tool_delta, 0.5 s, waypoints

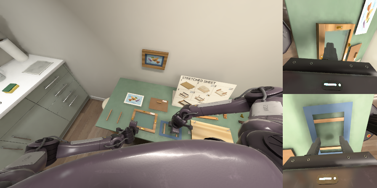R 243 781 202, 1 100 0, -24 0 -97, 54. L -50 767 228, 14 82 56, 20 -58 79, 0. Base. Camera 826, 0 82 57, 100 0 0

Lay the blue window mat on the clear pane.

R499501525500499500517 L523509471 B500500500
